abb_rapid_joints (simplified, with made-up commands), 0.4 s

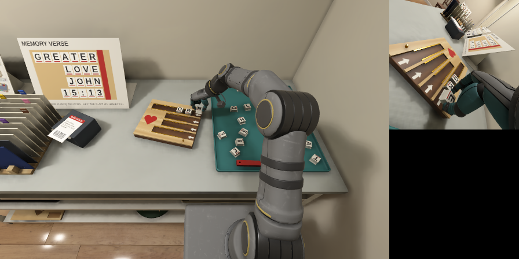R joints 7 38 16 83 32 48 -92, 559 141 67, 8 -3 -100, 25 97 0, 13, tips 13 20 104, 13 53 106, 5 38 53. Torso joints 449. Base. Head 0 53. Camera 15 159 633, 61 0 -80, 0 -100 0
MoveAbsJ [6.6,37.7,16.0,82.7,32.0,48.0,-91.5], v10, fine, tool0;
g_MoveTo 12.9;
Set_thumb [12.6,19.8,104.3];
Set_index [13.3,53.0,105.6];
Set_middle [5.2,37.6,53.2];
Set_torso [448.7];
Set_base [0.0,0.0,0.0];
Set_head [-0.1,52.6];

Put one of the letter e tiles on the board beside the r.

MoveAbsJ [6.5,38.5,16.2,82.1,32.0,47.6,-92.1], v20, fine, tool0;
g_MoveTo 0.0;
Set_thumb [14.6,33.8,101.3];
Set_index [15.1,39.9,101.5];
Set_middle [5.2,37.6,52.2];
